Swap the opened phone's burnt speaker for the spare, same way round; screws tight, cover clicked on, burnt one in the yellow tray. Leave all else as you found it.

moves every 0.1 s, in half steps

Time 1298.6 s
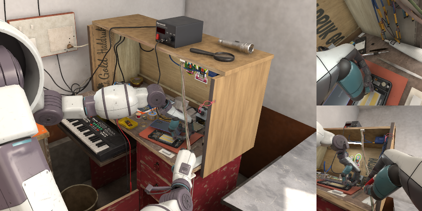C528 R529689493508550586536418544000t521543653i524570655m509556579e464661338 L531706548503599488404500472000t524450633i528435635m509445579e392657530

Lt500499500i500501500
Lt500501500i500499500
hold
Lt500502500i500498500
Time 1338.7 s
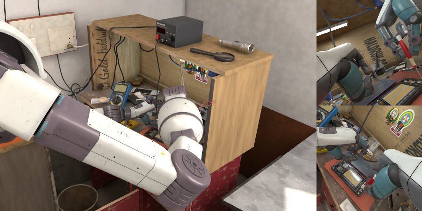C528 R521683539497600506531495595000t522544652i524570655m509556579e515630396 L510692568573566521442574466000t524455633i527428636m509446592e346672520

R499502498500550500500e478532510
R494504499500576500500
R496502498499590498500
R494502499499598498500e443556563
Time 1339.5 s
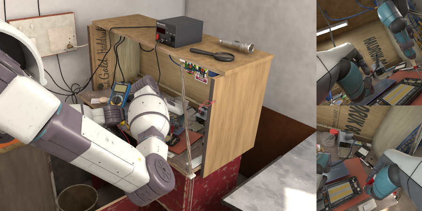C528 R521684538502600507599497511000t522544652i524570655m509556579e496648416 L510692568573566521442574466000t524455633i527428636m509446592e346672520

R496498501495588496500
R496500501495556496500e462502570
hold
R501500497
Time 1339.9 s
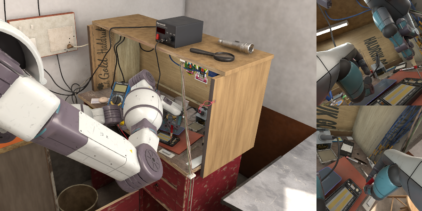C528 R520684538506600504596496471000t522544652i524570655m509556579e488650430 L510692569573566521442574466000t524455633i527428636m509446592e346672520

R499500498
hold
hold
hold
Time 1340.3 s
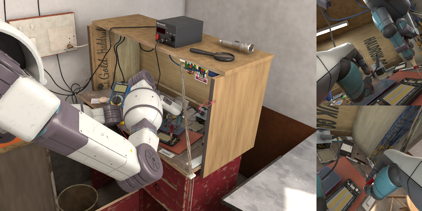C528 R520684538506600504596495471000t522544652i524570655m509556579e488649430 L510692569573566521442574466000t524455633i527428636m509446592e346672520

R499500503
hold
hold
hold
R502494499
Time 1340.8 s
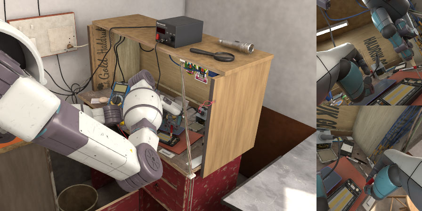C528 R520684538506600503596495471000t522544652i524570655m509556579e488649431 L510692568573566521442574466000t524455633i527428636m509446592e346672520

R502488499500494500500
R502488499500458500500
R501496502500416500500e560486409
R503500498501394502500
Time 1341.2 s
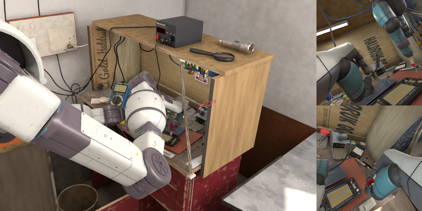C528 R520682539505600505600494508000t522544652i524570655m509556579e494648422 L510692569573566521442574466000t524455633i527428636m509446592e346672520

R503498498502388503500e576462382
R503498501502388503500
R502500503504388502500e568442406
R502502503505396504500
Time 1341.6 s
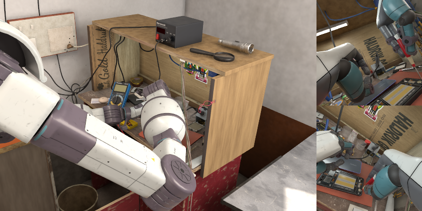C528 R520682539501600506565495576000t522544652i524570655m509556579e508639402 L510692568573566521442574466000t524455633i527428636m509446592e346672520

R504500499503404505500
R504500499503428505500
R504498502505464504500
R498500501503488505500
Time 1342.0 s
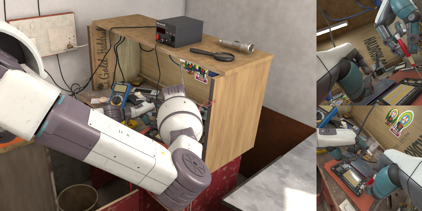C528 R521682539497600506530495595000t522544652i524570655m509556579e515630396 L510692568573566521442574466000t524455633i527428636m509446592e346672520

hold
hold
hold
hold
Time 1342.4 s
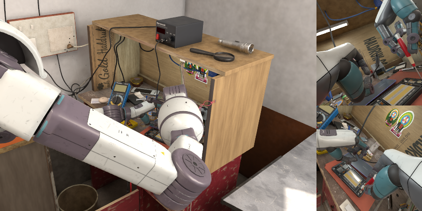C528 R521682539496600507529495595000t522544652i524570655m509556579e516629396 L510692568573566521442574466000t524455633i527428636m509446592e346672520

hold
R502500499
hold
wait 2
R502502499
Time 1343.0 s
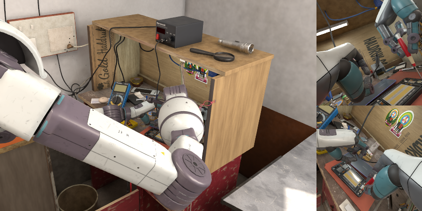C528 R521682539496600507529495595000t522544652i524570655m509556579e516629396 L510692568573566521442574466000t524455633i527428636m509446592e346672520

R503504498
R503504498
R502504499
hold
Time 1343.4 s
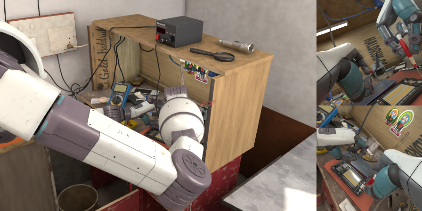C528 R521683539496600507529495595000t522544652i524570655m509556579e516629396 L510692568573566521442574466000t524455633i527428636m509446592e346672520

R500504500
R500504500
R500506500
hold
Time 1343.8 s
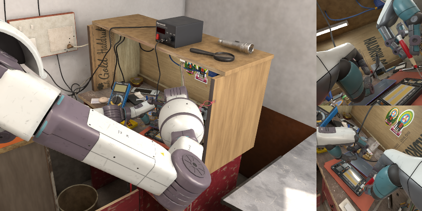C528 R522683539496600507529495595000t522544652i524570655m509556579e515630396 L510692568573566521442574466000t524455633i527428636m509446592e346672520

hold
R499504498500526500500
R498504497500552500500e477534508
R493504497499576498500
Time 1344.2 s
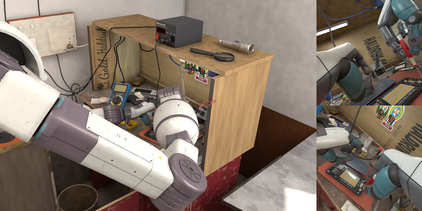C528 R522683538497600508550495586000t522544652i524570655m509556579e513633396 L510692568573566521442574466000t524455633i527428636m509446592e346672520

R496504498499590498500
R494504499499598498500e442560561
R497504499498598497500
R497504499498600497500
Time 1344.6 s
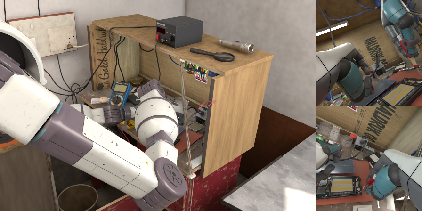C528 R521684538501600509590496544000t522544652i524570655m509556579e503644406 L510692568573566521442574466000t524455633i527428636m509446592e346672520

R497504499496600498500e434534605
R496504501496596498500
R496502501495586496500
R496502501495556496500
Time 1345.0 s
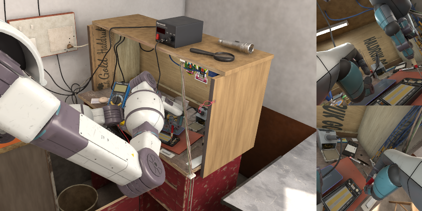C528 R521684537505600506597496475000t522544652i524570655m509556579e490650426 L510692568573566521442574466000t524455633i527428636m509446592e346672520

R497500499
R501496497
R501492497497494499500
R503492501500458500500e537488454
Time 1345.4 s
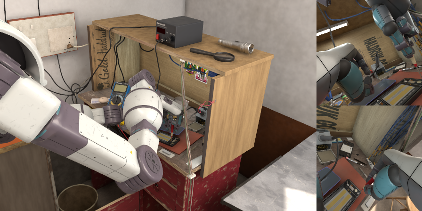C528 R521683537506600504597495475000t522544652i524570655m509556579e488650429 L510692568573566521442574466000t524455633i527428636m509446592e346672520

R502496503500416500500e564480408
R504500499500394500500
R503498498501388502500e574464383
R504498499502388503500
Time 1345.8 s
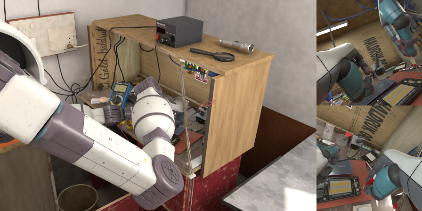C528 R521683538503600505589495545000t522544652i524570655m509556579e501645411 L510692568573566521442574466000t524455633i527428636m509446592e346672520

R504498502502388503500e569440405
R502500503505396504500
R504500502503404505500
R503500501503428505500
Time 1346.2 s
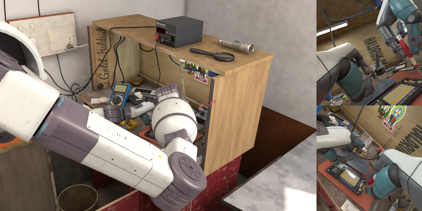C528 R521683539499600505538496592000t522544652i524570655m509556579e513633397 L510692568573566521442574466000t524455633i527428636m509446592e346672520

R506496501505464504500
hold
R500500500502498503500
hold
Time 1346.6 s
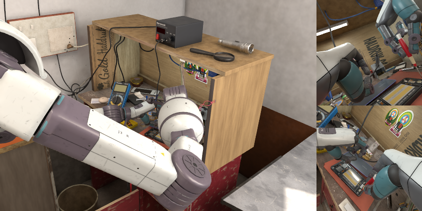C528 R521682539497600507530494595000t522544652i524570655m509556579e516630395 L510692568573566521442574466000t524455633i527428636m509446592e346672520

R500500500501500502500
hold
R498500501
R497500502
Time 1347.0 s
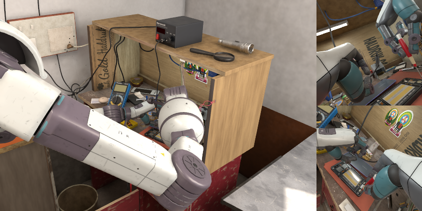C528 R521682539496600507530494595000t522544652i524570655m509556579e516630395 L510692568573566521442574466000t524455633i527428636m509446592e346672520

R498502501
R500504500
R500506500
R500506500e503496501
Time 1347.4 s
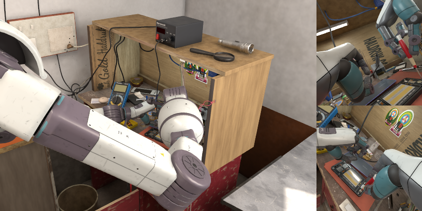C528 R521683539496600507530494595000t522544652i524570655m509556579e515630395 L510692568573566521442574466000t524455633i527428636m509446592e346672520

hold
hold
hold
hold
R499502498500524500500
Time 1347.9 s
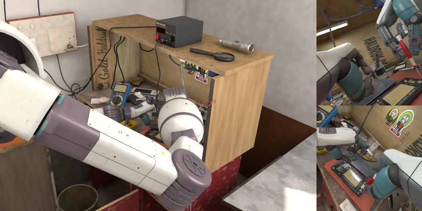C528 R521683539496600507530494595000t522544652i524570655m509556579e516629395 L510692568573566521442574466000t524455633i527428636m509446592e346672520

R499502498500550500500
R494502499500576500500
R494502499499590498500
R494502499499598498500e442558564
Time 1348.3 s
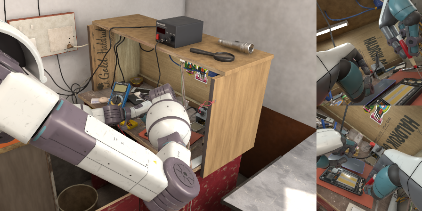C528 R521683538498600509569495572000t522544652i524570655m509556579e508639399 L510692568573566521442574466000t524455633i527428636m509446592e346672520

R497502499498600497500
R497502499498600497500
R496502501498598497500e434534607
R496498501496596498500
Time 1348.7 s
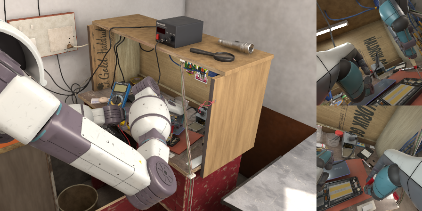C528 R521684538503600508599496511000t522544652i524570655m509556579e495649416 L510692568573566521442574466000t524455633i527428636m509446592e346672520

R496498501495588496500
R496500501496556498500e460502571
R496502501496524498500
hold
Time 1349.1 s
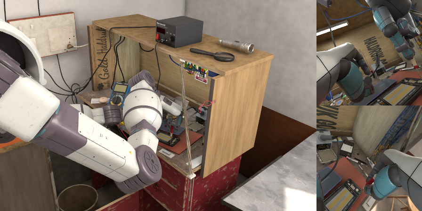C528 R520684538506600505595495470000t522544652i524570655m509556579e487650430 L510692569573566521442574466000t524455633i527428636m509446592e346672520

hold
hold
hold
R501494502
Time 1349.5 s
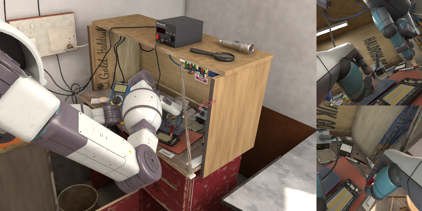C528 R520684537507600504595495470000t522544652i524570655m509556579e487650430 L510692568573566521442574466000t524455633i527428636m509446592e346672520

R502488499500492500500
R503488501500456500500
R502496499499416498500e562486405
R503500498502394499500
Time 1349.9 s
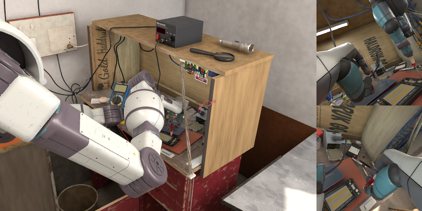C528 R520682538506600504599494489000t522544652i524570655m509556579e493649422 L510692569573566521442574466000t524455633i527428636m509446592e346672520

R503498498503388501500e577464376
R503498501504388502500
R503498501504388502500e572440401
R503500501505398504500
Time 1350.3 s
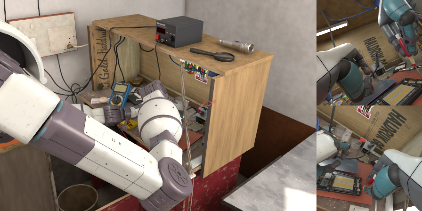C528 R520682538502600507572494569000t522544652i524570655m509556579e508640401 L510692568573566521442574466000t524455633i527428636m509446592e346672520

R504500499505406504500
R503500501503428505500
R506498501503460505500
hold
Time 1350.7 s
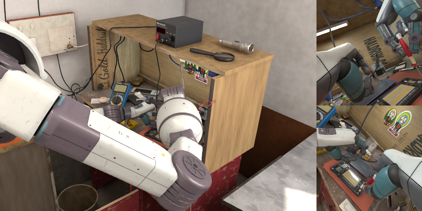C528 R521682538498600508532493595000t522544652i524570655m509556579e516630395 L510692568573566521442574466000t524455633i527428636m509446592e346672520

hold
hold
hold
R502502499
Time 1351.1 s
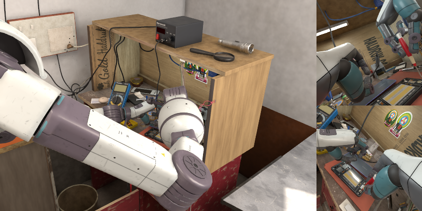C528 R521682539496600509530493595000t522544652i524570655m509556579e516629394 L510692568573566521442574466000t524455633i527428636m509446592e346672520

R502504499
R502506499
R500504500t502513496i502486495
R500504500
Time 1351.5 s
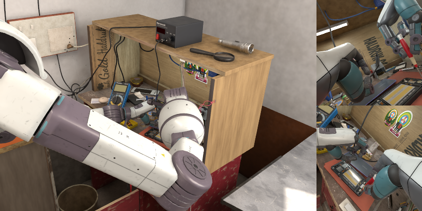C528 R521683538496600509530493595000t522544652i524570655m509556579e516630394 L510692568573566521442574466000t524455633i527428636m509446592e346672520

R498504501e502496499
R500504500
hold
R500504500
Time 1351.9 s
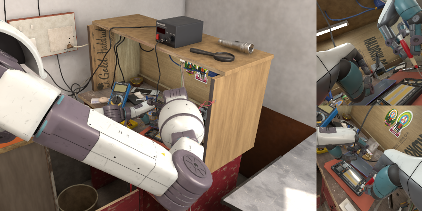C528 R521683538496600509530493595000t522544652i524570655m509556579e516629394 L510692568573566521442574466000t524455633i527428636m509446592e346672520

hold
R500502500500504500500
R500502500500524500500
R497504499500550500500
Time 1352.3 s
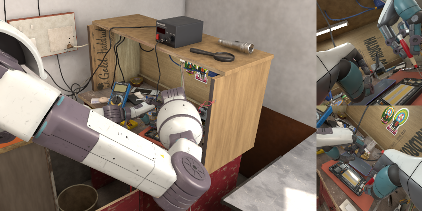C528 R522683538496600509535493593000t521544652i524570655m509556579e515630394 L510692568573566521442574466000t524455633i527428636m509446592e346672520

R494504499500574500500
R493502497499590498500
R493502500501598497500e439562564
R494502502499600496500
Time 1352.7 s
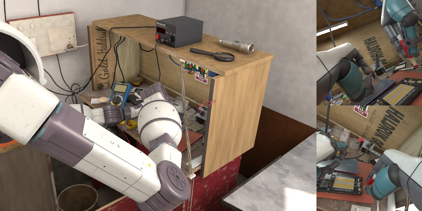C528 R521684538501599511586493551000t521544652i524570655m509556579e505643401 L510692568573566521442574466000t524455633i527428636m509446592e346672520

R496502501498600497500
R494502502496600498500e432534611
R496502501496596498500
R497502502495586496500
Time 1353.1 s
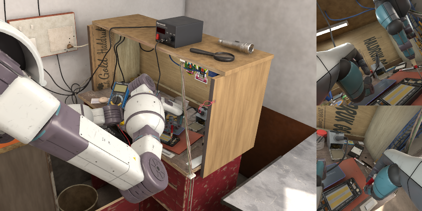C528 R520684538506599508600494494000t521544652i524570655m509556579e492650421 L510692568573566521442574466000t524455633i527428636m509446592e346672520

R497500502496556498500
R497498502496524498500
R501494497
R501492497499494498500
